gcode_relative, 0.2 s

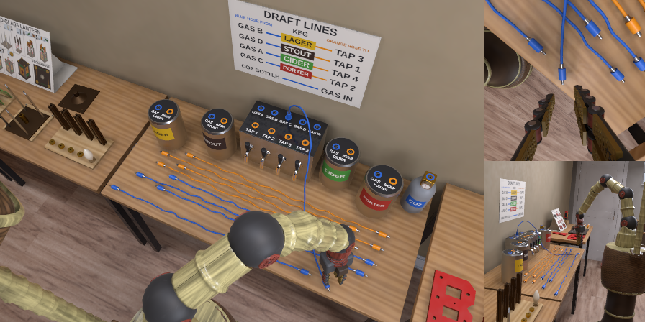R 418 -354 896, -10 -10 -99, 69 -72 0, 32. Base. Camera -8 -294 2242, 46 26 -85, 41 -91 -6

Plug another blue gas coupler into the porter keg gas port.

G91 G1 X-4.5 Y-6.4 Z-31.5 A0.0 B0.1 C-1.2 S31.5
